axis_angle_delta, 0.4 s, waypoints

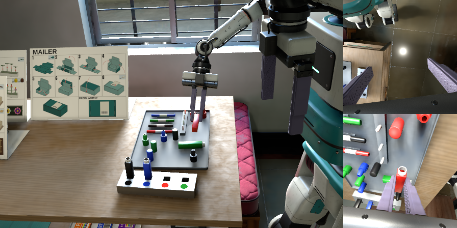R 368 -363 854, 24 52 -82, -95 31 -8, 19. L 310 207 1200, 0 0 -100, 0 100 0, 128. Base. Camera 599 831 1591, -10 -86 -51, -99 16 -7

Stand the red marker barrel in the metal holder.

right position: 3.4 6.1 3.3; rotation: -0.73 -0.33 0.60 25.6; gripper: 0.0
left position: 0.0 0.0 0.0
base: 0.0 0.0 0.0
